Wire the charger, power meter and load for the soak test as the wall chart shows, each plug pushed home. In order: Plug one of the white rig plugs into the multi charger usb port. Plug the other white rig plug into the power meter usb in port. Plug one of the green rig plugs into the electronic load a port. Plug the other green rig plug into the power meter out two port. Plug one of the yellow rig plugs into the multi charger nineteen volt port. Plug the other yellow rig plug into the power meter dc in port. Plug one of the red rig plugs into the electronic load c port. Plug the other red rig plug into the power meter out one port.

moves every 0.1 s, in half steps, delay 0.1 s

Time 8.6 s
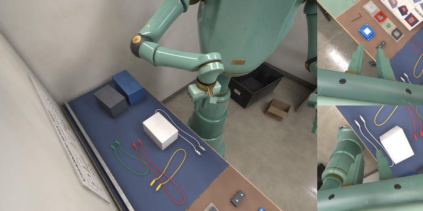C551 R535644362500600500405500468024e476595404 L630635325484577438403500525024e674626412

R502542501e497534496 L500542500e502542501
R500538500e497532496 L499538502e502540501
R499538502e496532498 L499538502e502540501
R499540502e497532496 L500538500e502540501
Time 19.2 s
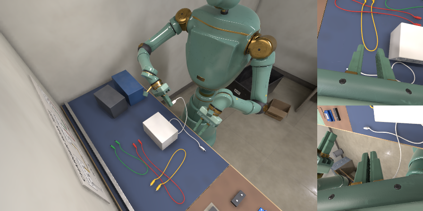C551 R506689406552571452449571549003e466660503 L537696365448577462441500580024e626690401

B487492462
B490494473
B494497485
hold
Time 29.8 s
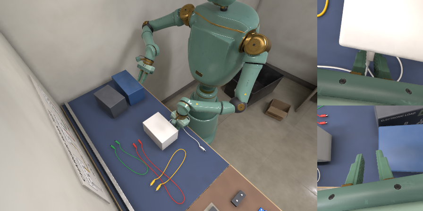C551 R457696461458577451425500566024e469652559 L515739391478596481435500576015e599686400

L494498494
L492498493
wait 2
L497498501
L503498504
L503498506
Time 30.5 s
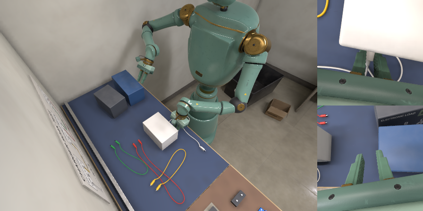C551 R456696461458577451425500566024e469652559 L515739391477596481435500576015e599686400

hold
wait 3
L502498501500500500500
hold
hold
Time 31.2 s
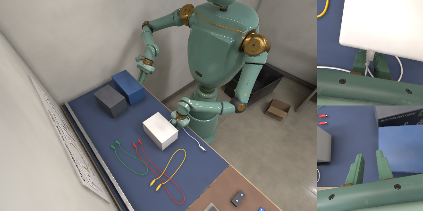C551 R456696461458577451425500566024e469651559 L515739391477595480435500576015e600686400

hold
L502498501500500500514
L502498501500500500509
hold
hold
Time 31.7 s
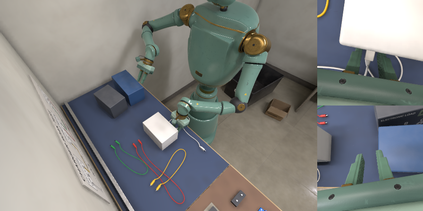C551 R456696461458577451425500566024e469651559 L515739391477595481435500576024e600686400

L501490503
L503468506
L514448503501492498500
L534446491504476497500
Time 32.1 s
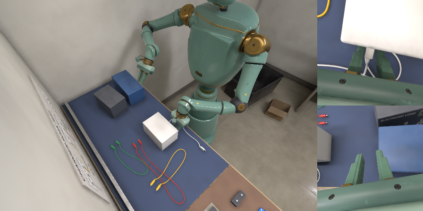C551 R456696461458577451425500566024e469652559 L515736392477595481435500576024e600686400

L555458475507458495500
L567480457509440491500
L571498445512428491500
L573506442513424493500
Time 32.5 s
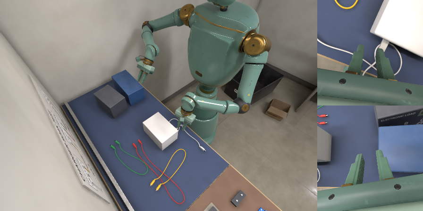C551 R456696461458577451425500566024e469651559 L525728387485597480417499555024e604686399

L573504442515424494500
L572504443515424497500
L569504444514426499500
L569504444513426500500
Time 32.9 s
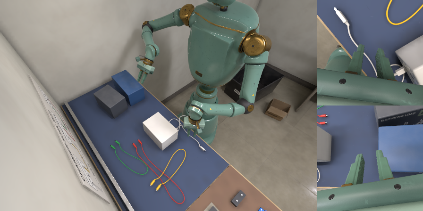C551 R456696461458577451425500566024e469651559 L540729375499599486400499503024e609687399

L566504445514426503500
L563506448513428505500
L555514453511436506500
L538534468507456504500
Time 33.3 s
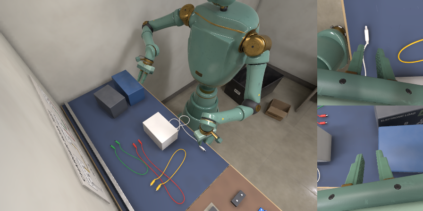C551 R456696461458577451425500566024e469651559 L553730364501600497413500451024e617685397

L520540484502478501500
L507524495
hold
hold
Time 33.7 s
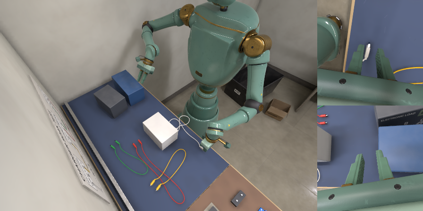C551 R456696461458577451425500566024e469652559 L559736359500600500426500433024e619686398

L502524501500500500500
L504546500502498501500
L504552502
L504542502
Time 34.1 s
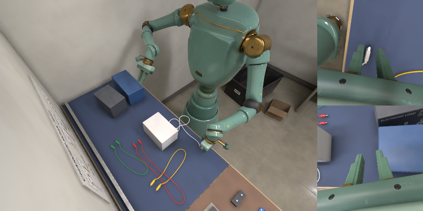C551 R456696461458577451425500566024e469652559 L559740359500600500426500433024e619687399

L502526501
hold
hold
hold
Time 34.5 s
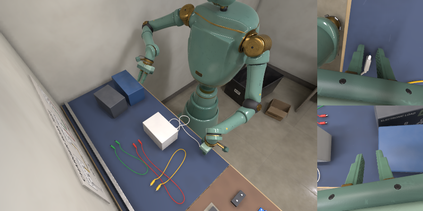C551 R456696461458577451425500566024e469652559 L560747359500600500426500433024e619687400

L502498501498500499476
hold
L500500500500500500500
hold
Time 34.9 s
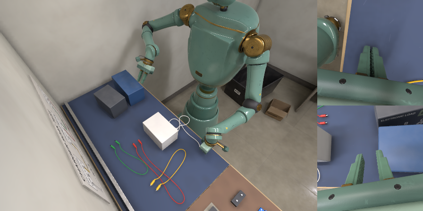C551 R456696461458577451425500566024e469651559 L560747359500600500426500433003e619687400

hold
hold
R520492493499502490506 L499474502
R541482484495504477500 L493448508498504504500
R562472474490504465500 L471432528493522508500
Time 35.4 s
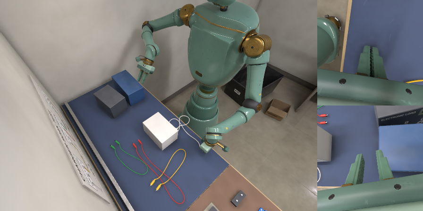C551 R458696460460578451425503566026e469652559 L560745359500600500426500433003e619687400

R576466469486506458500 L445430550490540515500
R583462465485504453500 L427432567487550520500
R586458463481502451500 L417436578488558526500
R587456461479502450500 L414438583492560527500
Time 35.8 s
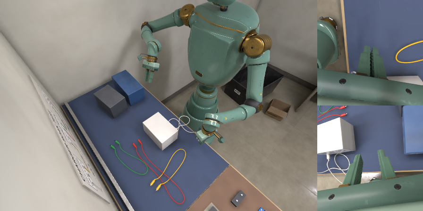C551 R473689454481581445432530567030e468651555 L550731368489599494413488453003e620688401

R588458459478500452500 L412438586494562528500
R587460456477498454500 L412436586495560529500
R581468455479496459500 L413434589499560531500
R556494455485496474500 L415436590504560530500e453502506
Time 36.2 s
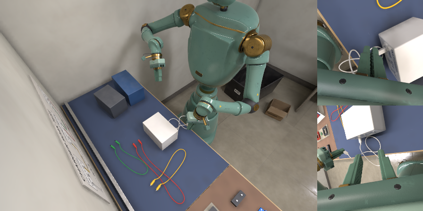C551 R491681445509574433448560560030e468653551 L531718386468595498405468495003e616689402

R532516458491498488500 L416436591507562529500e442500507
R514518474 L416434591510562528500e434496505
L420434593512560527500e429490505
R500500500500500500500 L423434592515558526500e424486506
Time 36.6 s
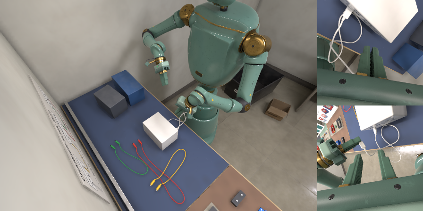C551 R500682437519567428455571555030e470659545 L514704405453586520421449533003e604688403

L429436589517556523500e420480509
L441446575516548518500e427478508
L453458557513536514500e441480509
L475476534509522509500
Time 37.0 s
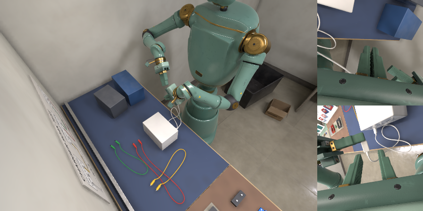C551 R499682437519567428455571555030e470659545 L500693421453575546445434552003e588684404

R502498501 L493490512
hold
hold
L500500500
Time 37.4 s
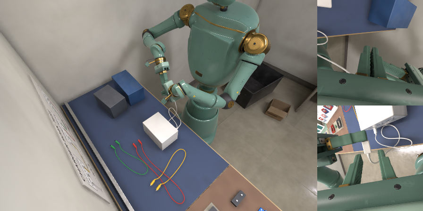C551 R500682437519567428455571555030e470659545 L495689427456571555456429555003e583683405

hold
L500500500
L498500499
hold
hold
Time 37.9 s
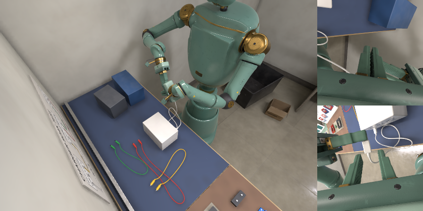C551 R500682437519567428455571555030e470659545 L495689427456571555456429555003e583683405

L502500501
hold
hold
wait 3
R500506487
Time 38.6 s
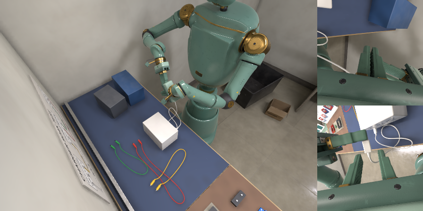C551 R499682437519567428455571555030e470659545 L495689427456571555456429555003e583683405

R499514472499500502500
R503518470
R505520473
R508520477
